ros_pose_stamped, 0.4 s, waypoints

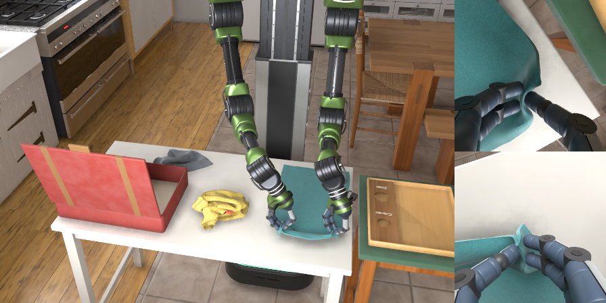R 633 74 53, 0 0 -100, -19 -98 0, 2, tips 0 -18 144, 12 0 145, -12 0 144. L 626 274 53, 1 0 -100, 70 72 1, 1, tips 0 2 144, 12 -16 146, -12 -17 145. Base. Camera 1919 169 1232, -81 -17 -56, -20 98 -1
right_pose: {position: {x: 0.6331, y: 0.0742, z: 0.0534}, orientation: {x: 0.995, y: -0.095, z: 0.002, w: 0.001}}
right_gripper: {position: 0.0016}
right_thumb: {thumb_x: 0.0000, thumb_y: -0.0185, thumb_z: 0.1436}
right_index: {index_x: 0.0115, index_y: 0.0004, index_z: 0.1452}
right_middle: {middle_x: -0.0115, middle_y: 0.0001, middle_z: 0.1444}
left_pose: {position: {x: 0.6261, y: 0.2738, z: 0.0528}, orientation: {x: 0.375, y: 0.927, z: 0.003, w: 0.002}}
left_gripper: {position: 0.0013}
left_thumb: {thumb_x: 0.0000, thumb_y: 0.0017, thumb_z: 0.1437}
left_index: {index_x: 0.0115, index_y: -0.0158, index_z: 0.1456}
left_middle: {middle_x: -0.0115, middle_y: -0.0174, middle_z: 0.1447}
base: {forward: 0.0000, left: 0.0000, turn_left: 0.000}

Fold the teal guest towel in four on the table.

right_pose: {position: {x: 0.5941, y: 0.0775, z: 0.1017}, orientation: {x: 0.996, y: -0.084, z: 0.019, w: 0.002}}
right_gripper: {position: 0.0000}
right_thumb: {thumb_x: 0.0000, thumb_y: 0.0092, thumb_z: 0.1297}
right_index: {index_x: 0.0115, index_y: -0.0206, index_z: 0.1327}
right_middle: {middle_x: -0.0115, middle_y: -0.0190, middle_z: 0.1331}
left_pose: {position: {x: 0.5879, y: 0.2750, z: 0.1011}, orientation: {x: 0.349, y: 0.937, z: 0.009, w: 0.018}}
left_gripper: {position: 0.0000}
left_thumb: {thumb_x: 0.0000, thumb_y: -0.0233, thumb_z: 0.1258}
left_index: {index_x: 0.0115, index_y: 0.0084, index_z: 0.1355}
left_middle: {middle_x: -0.0115, middle_y: 0.0015, middle_z: 0.1371}
base: {forward: -0.0001, left: 0.0000, turn_left: 0.000}
